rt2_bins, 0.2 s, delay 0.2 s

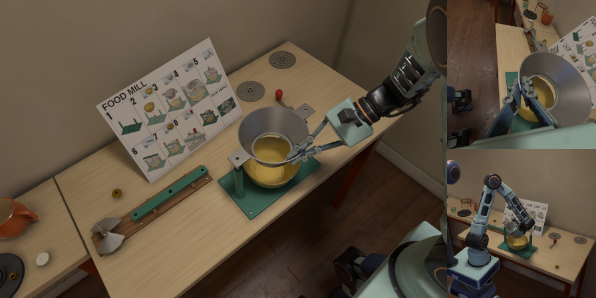R 397 -24 206, 36 67 -65, 89 -4 45, 4. Base. Camera 163 343 850, 48 -31 -82, -64 -76 -8

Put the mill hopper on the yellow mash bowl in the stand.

0 128 128 128 128 128 128 255 128 128 128
